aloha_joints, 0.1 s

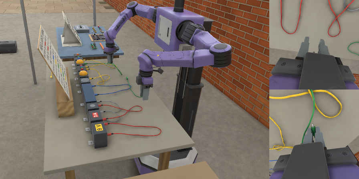R joints 102 70 51 116 -78 -75 121, 414 -318 878, -1 0 -100, -81 -58 1, 11. L joints 112 92 53 129 -72 -95 68, 364 359 947, 0 0 -100, 3 -100 0, 30. Torso joints 821. Base. Camera 744 1380 1569, -27 -84 -47, -96 28 5
[1.954, 1.614, 0.929, 2.251, -1.251, -1.653, 1.182, 0.32, 1.773, 1.229, 0.891, 2.019, -1.355, -1.311, 2.117, 0.12, 0.821, 0.000, 0.000, 0.000]

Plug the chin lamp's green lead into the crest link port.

[1.954, 1.613, 0.929, 2.251, -1.250, -1.652, 1.182, 0.32, 1.730, 1.016, 0.948, 1.838, -1.258, -1.274, 1.733, 0.00, 0.821, 0.000, 0.000, 0.000]
